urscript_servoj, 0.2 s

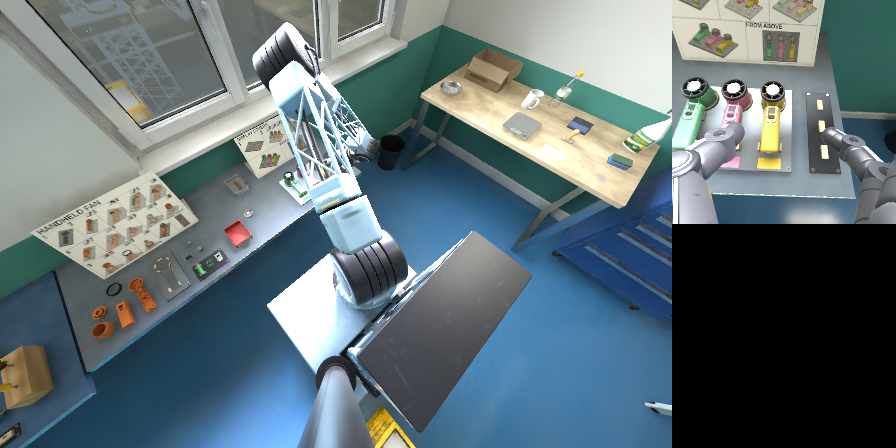R joints 14 61 -39 118 128 67 -56, 635 -399 180, 74 0 -67, 0 -100 0, 89, tips 0 -58 176, 30 125 156, 0 55 178, -30 124 157. Torso joints 632. Camera -11 160 1025, 36 -32 -88, -67 -75 0
servoj([0.2467, 1.0701, -0.6837, 2.0619, 2.2259, 1.1684, -0.9736])
rq_move(105)
set_thumb([0.000, -0.058, 0.176])
set_index([0.030, 0.125, 0.156])
set_middle([0.000, 0.055, 0.178])
set_ring([-0.030, 0.124, 0.157])
set_torso([0.632])

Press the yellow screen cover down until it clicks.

halt
